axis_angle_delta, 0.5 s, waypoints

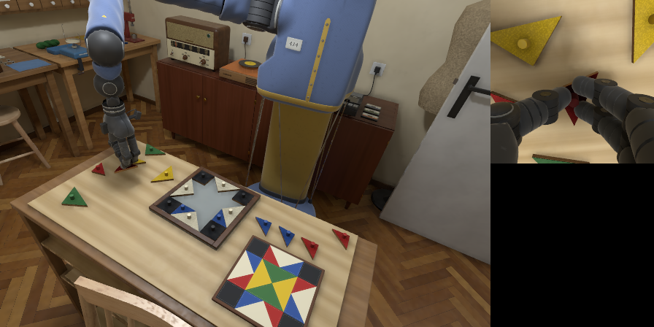R 732 -434 82, 1 0 -100, 28 96 0, 1, tips 0 -13 177, 15 9 177, -15 13 179. Base. Camera 1279 177 663, -76 -25 -60, -38 92 9

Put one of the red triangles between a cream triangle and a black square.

position: -4.4 14.3 0.8; rotation: -0.01 0.02 1.00 35.1; gripper: 0.0; thumb: 0.0 0.4 -0.2; index: 0.0 0.0 0.0; middle: 0.0 -0.5 -0.2
base: 0.0 0.0 0.0
